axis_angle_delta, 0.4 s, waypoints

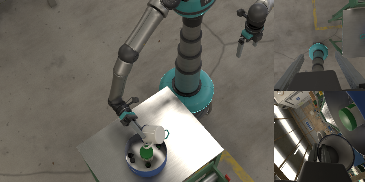R 356 -566 168, 100 2 1, 0 60 -80, 9. L 398 -54 438, 0 0 -100, 0 -100 0, 80. Camera 956 -901 1803, -43 24 -87, 58 81 -7

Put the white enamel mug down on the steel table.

right position: 1.4 1.0 0.3; rotation: -0.59 0.81 -0.01 11.1; gripper: 0.0
left position: 0.0 0.0 0.0
